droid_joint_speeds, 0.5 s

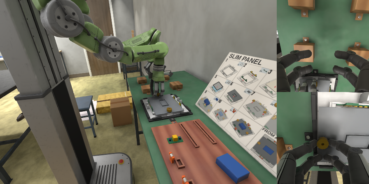R joints -37 12 28 47 147 111 -99, 433 85 33, -10 -1 -99, 17 -99 -1, 21, tips 18 -18 147, 18 19 147, -18 8 143, -18 -9 143. L joints 10 -4 25 85 130 135 -53, 460 267 98, 0 0 -100, 99 13 0, 45, tips 19 30 130, 18 -30 130, -18 -30 130, -18 30 130. Torso joints 835. Base. Camera 303 -667 411, 3 91 -42, 99 -7 -8

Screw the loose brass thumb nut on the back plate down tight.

[0.00, -0.02, -0.17, 0.27, 0.15, -0.16, 2.23, 0.94, 0.000, -0.010, 0.001, 0.000, 0.011, 0.003, 0.000, 0.011, 0.003, 0.000, -0.011, 0.003, 0.00, 0.00, 0.00, 0.00, 0.00, 0.00, 0.00, 0.65, 0.000, 0.000, 0.000, 0.000, 0.000, 0.000, 0.000, 0.000, 0.000, 0.000, 0.000, 0.000, 0.000, 0.000, 0.000, 0.000]
